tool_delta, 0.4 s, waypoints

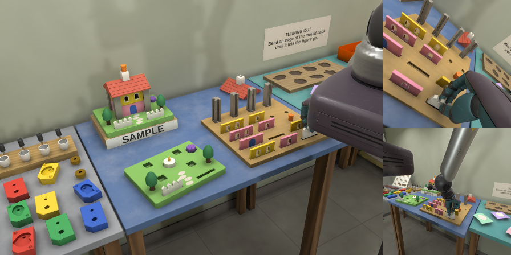R 363 634 1008, -1 100 0, -46 0 89, 3, tips 15 37 125, 24 55 126, 6 56 125, -9 40 61, -21 39 55. Base. Camera 671, -2 52 85, 100 4 0

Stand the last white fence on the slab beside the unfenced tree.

R545501440500500500497t501509497i499494498m499498498r499502498l500501498 B500501500
